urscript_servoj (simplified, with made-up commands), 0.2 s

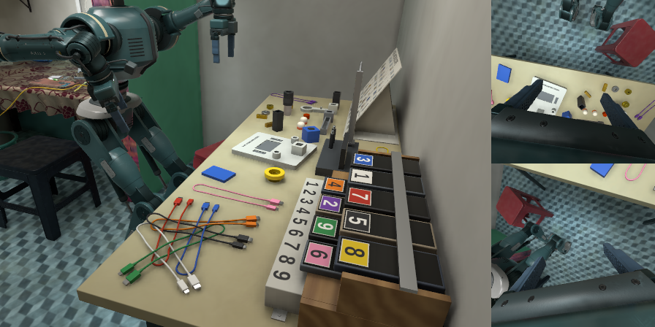R joints 68 102 -64 113 116 -82 -25, 327 -417 168, 10 37 -92, 60 -76 -24, 110. L joints 112 6 -91 74 -69 97 -111, 461 -26 276, 0 0 -100, 0 100 0, 110. Torso joints 347. Base. Camera 988 -1189 503, -32 84 -45, 93 36 1
right: servoj([1.1785, 1.7810, -1.1159, 1.9709, 2.0211, -1.4292, -0.4412])
right: rq_move(0)
left: servoj([1.9614, 0.1134, -1.5924, 1.2972, -1.2017, 1.6947, -1.9383])
left: rq_move(0)
set_torso([0.347])
set_base([0.000, 0.000, 0.0000])

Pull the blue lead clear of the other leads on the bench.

right: servoj([1.2940, 1.6616, -1.2488, 1.9098, 1.9783, -1.4383, -0.6277])
left: servoj([1.9625, 0.1131, -1.5918, 1.2956, -1.2007, 1.6966, -1.9391])
set_torso([0.346])
